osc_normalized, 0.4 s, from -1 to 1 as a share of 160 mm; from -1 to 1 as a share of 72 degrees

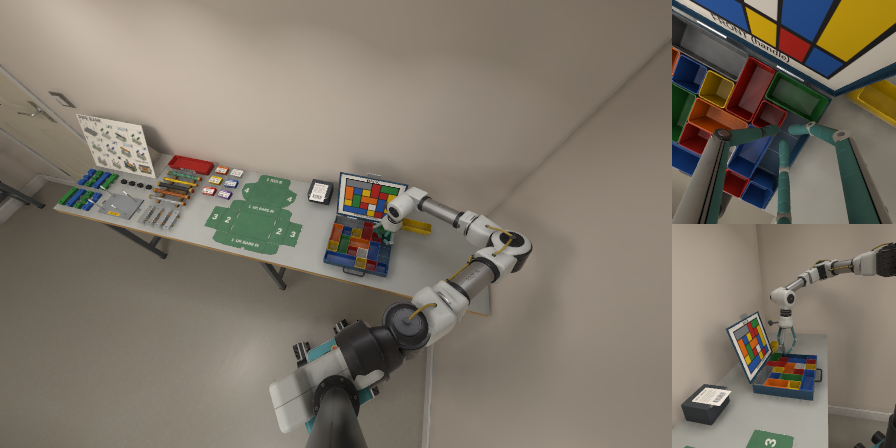R 408 -467 929, 7 1 -100, -65 -75 -5, 17, tips 0 -15 200, 13 7 199, -13 7 199. Base. Head -25 60. Camera 36 -40 1979, 45 -21 -87, -43 -90 0

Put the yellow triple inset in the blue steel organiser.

[-0.123, -0.388, 0.028, 0.000, 0.015, -0.418, 0.81, 0.000, 0.000, 0.000, 0.000, 0.000, 0.000, 0.000, 0.000, 0.000, 0.000, 0.000, 0.000, 0.000, 0.000]
